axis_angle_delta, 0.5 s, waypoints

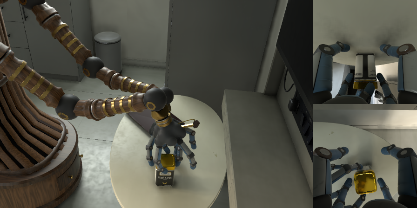R 873 -289 587, 37 0 -93, -65 -71 -26, 135, tips 0 -77 179, 77 0 179, 0 78 179, -78 0 179. L 808 -235 502, 10 -65 -76, 62 63 -46, 125, tips 0 73 179, 72 0 179, 0 -72 179, -72 0 179. Camera 871 -1165 1425, -9 82 -56, 99 13 3

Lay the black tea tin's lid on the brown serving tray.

right position: -0.2 0.1 -0.2; gripper: 11.7; thumb: 0.0 0.6 0.0; index: -0.6 0.0 0.0; middle: -0.1 -0.6 0.0; ring: 0.6 0.0 0.0
left position: 0.1 -0.2 0.0; gripper: 10.7; thumb: 0.0 -0.7 0.0; index: -0.6 0.0 0.0; middle: 0.0 0.6 0.0; ring: 0.6 -0.1 0.0
